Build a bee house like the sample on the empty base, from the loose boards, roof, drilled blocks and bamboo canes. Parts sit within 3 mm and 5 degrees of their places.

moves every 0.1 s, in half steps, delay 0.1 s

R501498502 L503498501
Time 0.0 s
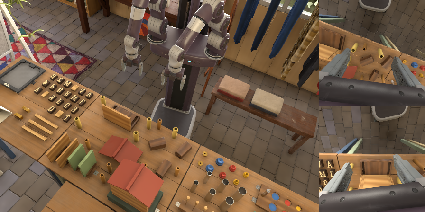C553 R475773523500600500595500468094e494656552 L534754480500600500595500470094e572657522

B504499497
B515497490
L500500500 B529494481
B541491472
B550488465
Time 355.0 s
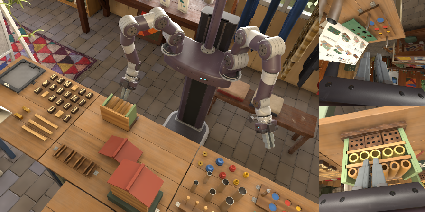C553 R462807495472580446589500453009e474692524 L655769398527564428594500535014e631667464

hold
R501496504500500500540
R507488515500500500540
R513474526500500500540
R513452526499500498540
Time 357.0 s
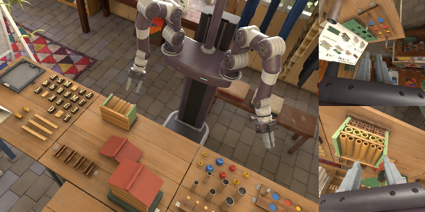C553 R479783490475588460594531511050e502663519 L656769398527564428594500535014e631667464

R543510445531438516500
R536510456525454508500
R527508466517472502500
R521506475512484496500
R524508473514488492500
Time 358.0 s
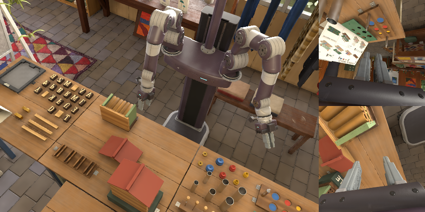C553 R498789466494599489566512574050e513670498 L655769398527564428594500535014e631667464

R538516439508424509500
R538518436503412513500
R540520432500406516500
R539520428498404517500
R543522422498404520500
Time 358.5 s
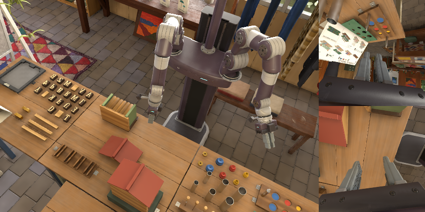C553 R508794448490599490497509600050e522679487 L656769398527564428594500535014e631667464

R543524419496408521500
R541522423495418519500
R536518433494432515500
R526514449494452512500
R518510465493470508500
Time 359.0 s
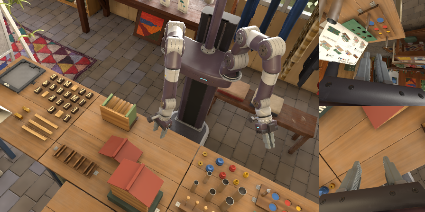C553 R518800428485597480430504572050e530689480 L656769398527564428594500535014e631667464

R515508470495476507500
R517508466495476507500
R518510462493474508500
R520510461493476508500
R516508472494482505500
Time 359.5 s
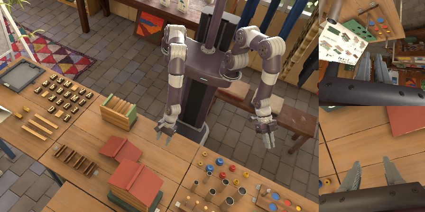C553 R523803418483595473415500553050e534695477 L656769398527564428594500535014e631667464

R507502489497492503500
hold
hold
hold
hold
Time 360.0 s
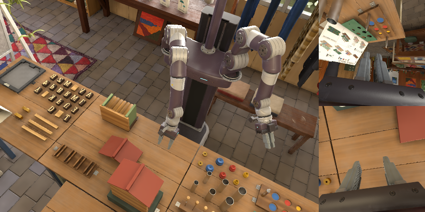C553 R524804415483594470412500548050e535696476 L656769398527564428594500535014e631667464

hold
hold
R498498504
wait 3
B501497500
B506489500
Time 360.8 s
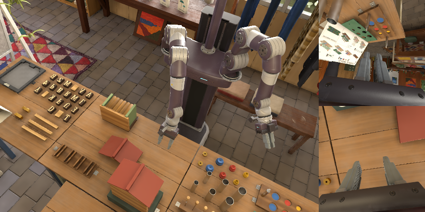C553 R524804416483594470412500548050e534696476 L655769398527564428594500535014e631667464

B512477500
B518466500
B523457500
B528449500
B530445500
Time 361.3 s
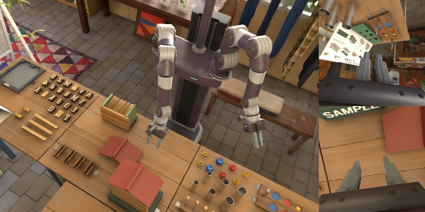C553 R502804416483594470413500548050e513696477 L634769399527564428594500535014e609667464

B531442500
B531442500
B529445500
B527450500
B524456500
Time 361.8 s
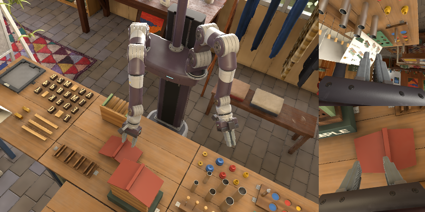C553 R469804417483594470412500548050e480696478 L601769399527564428594500535014e576667465

R501498502 B518466500
B512476500
B506489500
hold
hold
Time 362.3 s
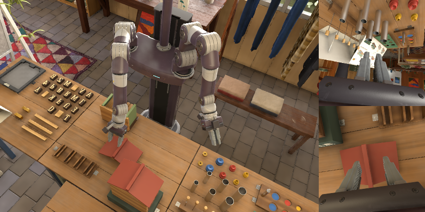C553 R457804417483594470412500548050e468696478 L588768400527564428594499535014e564667465

hold
hold
hold
hold
hold
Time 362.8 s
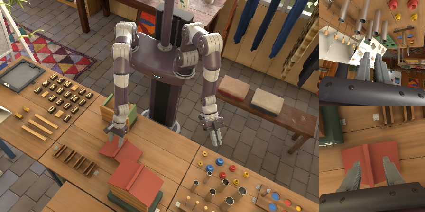C553 R457804417483594470413500548050e468696478 L589769399527564428594500535014e564667465

hold
R511512494
R516530485500502500500
R509548480
R500558477
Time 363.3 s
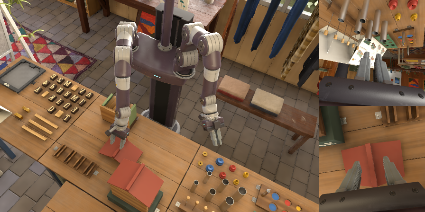C553 R460810414483594471413499549050e469703475 L589769399527564428594500535014e564667465

R493556482
R493546488
R495526494
R497510497
hold
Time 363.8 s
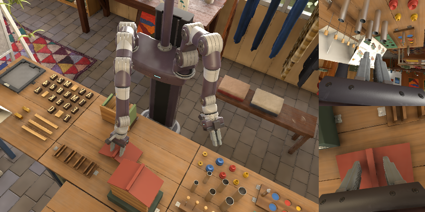C553 R459820410483594471413499549050e469714473 L589769399527564428594500535014e564667465

hold
R498498504500500500460
R498498504500500500460
R498498501500500500471
hold
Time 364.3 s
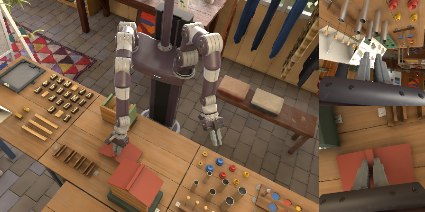C553 R458820410483594471413499549014e469714473 L589769399527564428594500535014e564667465

hold
hold
R500472503
R500442503
R502404506497500500500
R506384513
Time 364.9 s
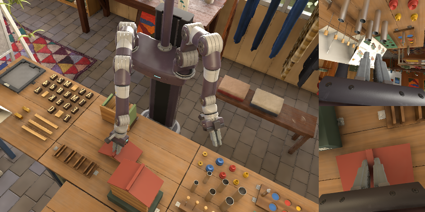C553 R458813410483594470413499549014e469705475 L589769399527564428594500535014e564667465

R508388519
R508412527500498500500
R508436522
R506448521498498501500
R507440525497500500500
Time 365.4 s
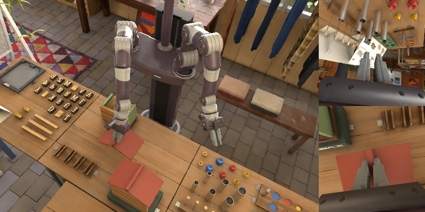C553 R460791415483593469412500548014e470685481 L589769399527564428594500535014e564667465

R510420538496504498500
R513402554494520492500
R513394567493540485500
R512398570491564476500
R509412569489580470500
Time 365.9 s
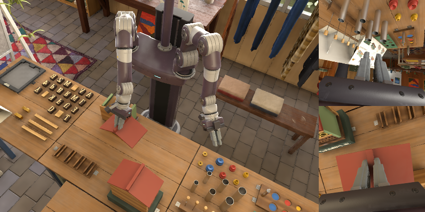C553 R464768427483593466424510564014e471664498 L589769399527564428594500535014e565667465

R507424566489590468500
R507430563492592465500
R507438563495594465500
R507444563495592468500
R507448563495592468500
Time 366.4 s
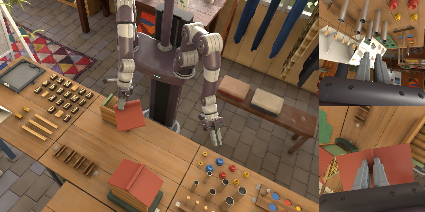C553 R466751444485594471501530595014e471652516 L589769399527564428594500535014e564667465

R506450565497592467500
R505452567498594466500
R505456570500592464500
R505460573501592466500
R503464577502594465500
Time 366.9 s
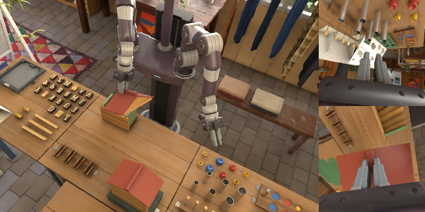C553 R468739461492597478578520559014e469645533 L589769399527564428594500535014e565667465

R501472584507592467500
R498482591511590468500
R494506592519586472500
R489530586525578477500
R486544562529556485500
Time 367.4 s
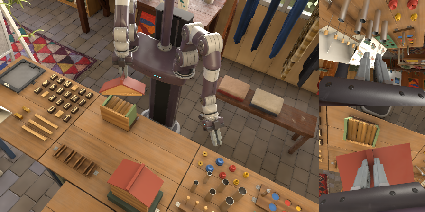C553 R467737483505599490598494483014e467643546 L589769400527564428594500535014e565667465

R486546537525532490500
R488540517521516494500
R491534508516508497500
R487548503520506499500
R483572498527508496500
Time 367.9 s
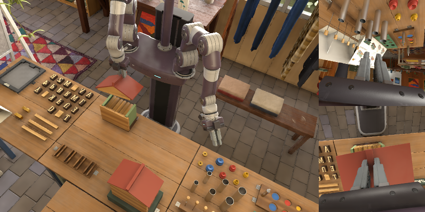C553 R465748490511599510591494459014e465646532 L589769399527564428594500535014e565667465

R481598489529508495500
R481608482526506497500
R487596487516504497500
R495570497
R499536506498500501500
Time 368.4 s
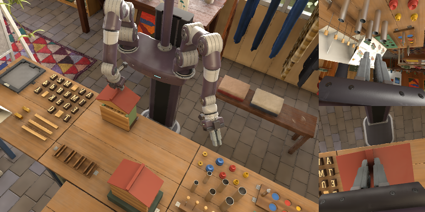C553 R461773486517594531589500453014e458662504 L589769399527565428594500535014e565667465

hold
hold
hold
R497498500
hold
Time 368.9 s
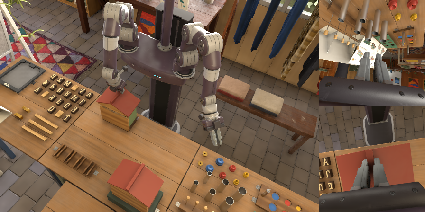C553 R461776487516594531589500454014e459663504 L589769399527564428594500535014e565667465

R498498501
hold
hold
hold
hold
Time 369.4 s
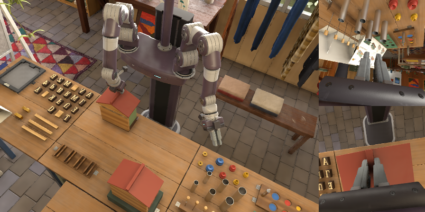C553 R461776487516594531589500454014e458663503 L589769399527564428594500535014e565667465

R503504513493500503500
R506510523488500504500
R507514528487502506500
R506514523489502506500
R503508513
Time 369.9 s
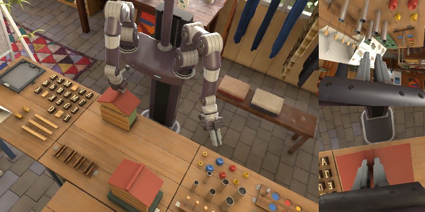C553 R462780491512597523588500453014e460662507 L589769399527564428594500535014e565667465

R499502506
R498498501
hold
R500496503497500500500
hold
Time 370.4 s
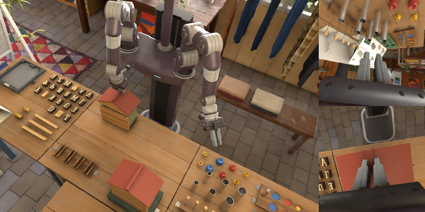C553 R462780491512597522588500453014e460662507 L589769399527564428594500535014e565667465

R500500503
R498504501
R498508501
R500508503
R500510503
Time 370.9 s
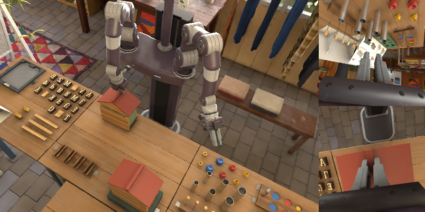C553 R462782491512597522588499453014e460663505 L589769399527564428594500535014e565667465

R500510503
R500496503
R498496504
hold
hold
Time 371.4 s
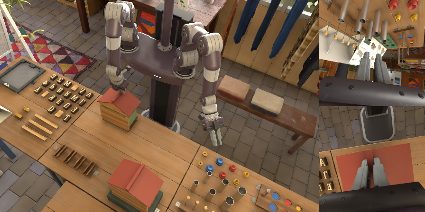C553 R462782491512597522588500453014e460663505 L589769399527564428594500535014e565667465

hold
hold
hold
R504498502
R506498501501500502500
R506498501
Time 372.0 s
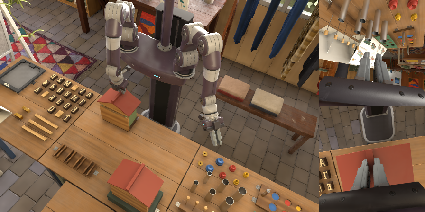C553 R463782491512597522588500453014e461663505 L589769399527564428594500535014e565667465

R503498500
R503498500
R503498500
R503498500
R503498500
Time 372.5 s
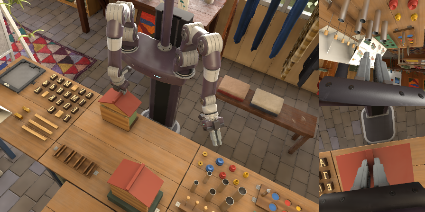C553 R464783491511597523588501453014e461663504 L589769399527564428594500535014e564667465

R498500501
R497502500
R495502497
R494502492
R491502489497498497500
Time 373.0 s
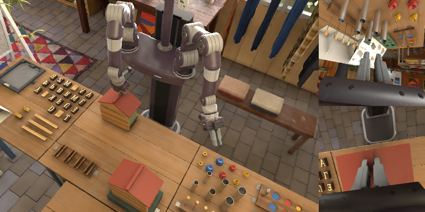C553 R463783490511596524588502452014e461664503 L589769399527564428594500535014e565667465

R492502491
R492502491501498494500
R494504492503498495500
R495504494505498493500
R496506495503500495500
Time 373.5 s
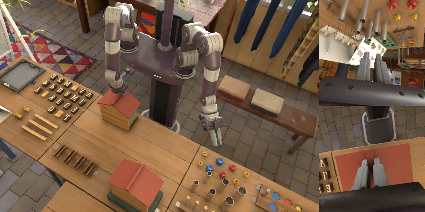C553 R462783488514595529588502453014e459667500 L589769399527564428594500535014e565667465

hold
R500498503498500501500
hold
R497498503
hold
